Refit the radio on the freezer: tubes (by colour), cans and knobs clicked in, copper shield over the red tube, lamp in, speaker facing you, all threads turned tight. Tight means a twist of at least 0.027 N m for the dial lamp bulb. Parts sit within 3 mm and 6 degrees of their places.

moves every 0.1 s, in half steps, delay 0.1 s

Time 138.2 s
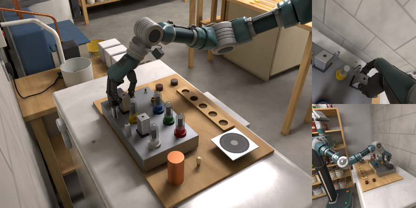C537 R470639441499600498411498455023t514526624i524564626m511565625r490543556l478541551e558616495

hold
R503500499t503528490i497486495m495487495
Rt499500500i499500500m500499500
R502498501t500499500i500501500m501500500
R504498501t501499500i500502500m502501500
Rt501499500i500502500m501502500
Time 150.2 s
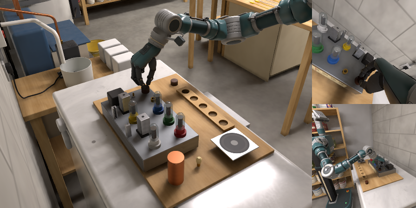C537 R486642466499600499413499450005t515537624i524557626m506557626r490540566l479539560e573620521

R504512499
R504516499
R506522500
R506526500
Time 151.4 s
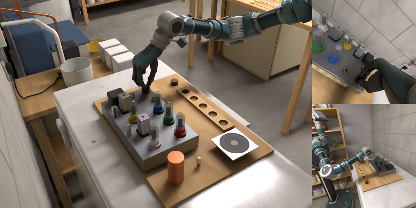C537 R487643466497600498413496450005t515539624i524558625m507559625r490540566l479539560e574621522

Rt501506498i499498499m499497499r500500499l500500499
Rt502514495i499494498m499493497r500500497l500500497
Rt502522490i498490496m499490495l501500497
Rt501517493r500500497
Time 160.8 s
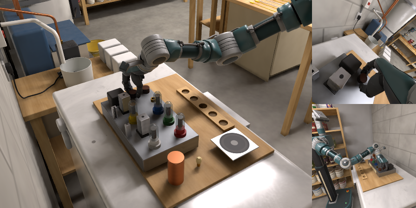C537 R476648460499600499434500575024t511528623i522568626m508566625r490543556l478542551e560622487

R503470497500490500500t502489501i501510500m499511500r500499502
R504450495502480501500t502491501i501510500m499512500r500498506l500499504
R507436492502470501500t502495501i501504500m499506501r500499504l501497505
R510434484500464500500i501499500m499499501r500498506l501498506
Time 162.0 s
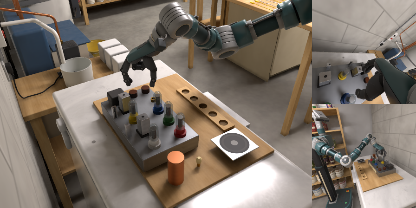C537 R485623436499600500402499520058t515511624i524583625m506583625r490540566l478539560e557616488

R548498387500466500500e498504449
R548502389500468500500e499504447
R548506389500470500500e502504444
R548508389500470500500e502502444
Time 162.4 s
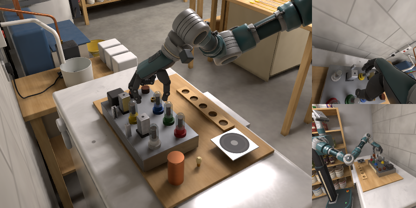C537 R494623414500600500400500496058t515510624i524583625m506583625r490540566l478539560e556617478

R549514390500468500500
R549518392500464500500
R544524401500462500500e500490468
R538528411500460500500e497488478
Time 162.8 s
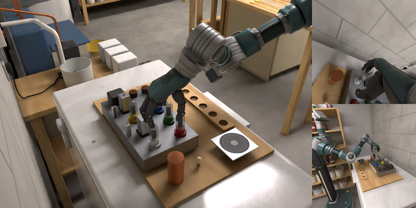C537 R503627392500600500404500473058t515510624i524583625m506583625r490540566l478539560e557618467

R529532432500462500500e501496485
R524536447498468499500
R518536466498480499500
R511536480
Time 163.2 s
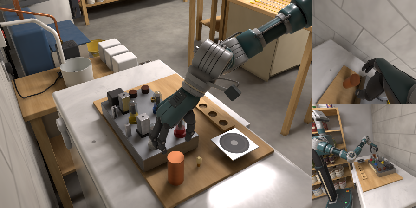C537 R508633379500600500413500451058t515510624i524583625m506583625r490540566l478539560e557617463

R507522492
R503508497
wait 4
R502500501
hold
R502500501
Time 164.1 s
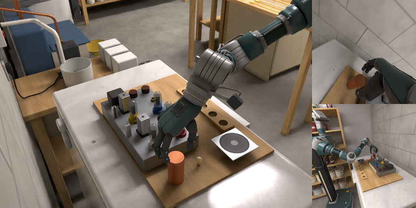C537 R509637378500600500414500450058t515510624i524583625m506583625r490540566l478539560e559619462

hold
hold
R500520500t500503500i500499500m500499500
R497540501t500509500i500496500m500496500r500500499l501501499
R499548504502500501500t500506500i500495500m500495500r500500501l501500500
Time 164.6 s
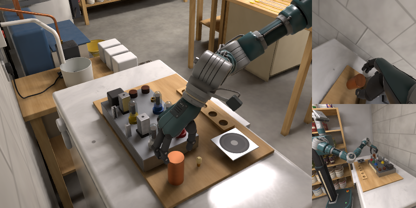C537 R509640378500600500414500450056t515512624i524583625m506583625r490540566l478539560e559619463

R501538503t500505500i500495500m500495500
R503524499t500503500i500495500m500495500r500500501
Rt500503500i500495500m500495500
Rt500503500i500495500m500495500
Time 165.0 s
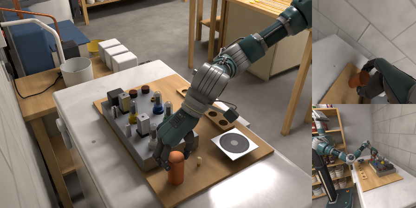C537 R508647378500600501413500450043t515519624i524576626m506576626r490540566l479539560e561623464

Rt500504500i500495500m500495500
Rt500499500i500500499m500494500
Rt500507499i499497499m500497499r500500499
Rt501515497i499493499m500495498r500500497l500500498
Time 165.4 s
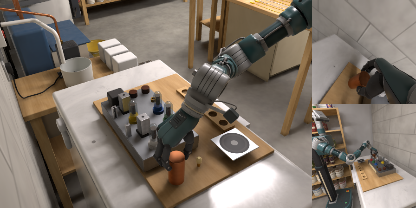C537 R508647378500600501414500450040t515518625i524574625m506572626r490540566l479539560e561623464

Rt501516497l501500497
Rm500494498r500500497
R504486499i499492499m500493498r500500497l501501497
R504460501t501514497r500500497
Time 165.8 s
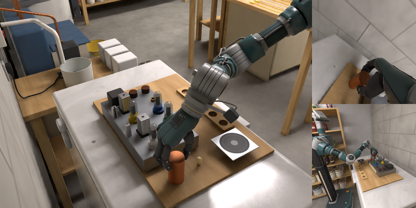C537 R508647378500600501414500450037t515520624i524573626m506572626r490540563l479539557e561623464

R504428508t501515497i499491498r500500497l500500498
R504402518m500492498r500500497l500500498
R509392535t501516497l500500498e473456516
R510394552r500501497l500501498
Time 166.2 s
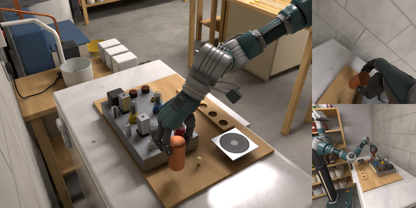C537 R509632381500600500414500450037t515520624i524573625m506572626r490540559l479539554e558619464

R512408571t501518496i499491498m500492497l500501498
R514422585t502520496i499490498m500491497
R516440592t502521495r499501499l500501499
R517454594
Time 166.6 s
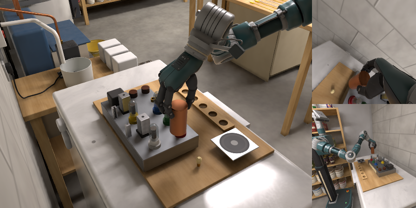C537 R511614395500600500414500450037t515520624i524572625m506572625r490541557l479540552e554612472

R514478578r500501499l500501499
R510504552
R506518525
Ri498489498r500502499
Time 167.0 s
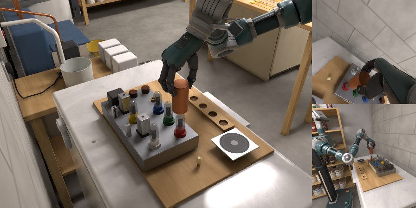C537 R513611409500600500414500450037t515520624i524572625m506572625r490542556l478542551e554613483

hold
hold
hold
R503520499496500499500
R503542499492500497500
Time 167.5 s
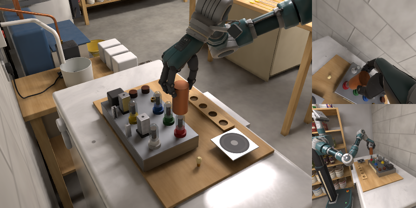C537 R513612410500600501414500450037t515520624i524572625m506572625r490543555l478542550e555614485

R503566499492500497500
R501570498
R503564499
R503548499
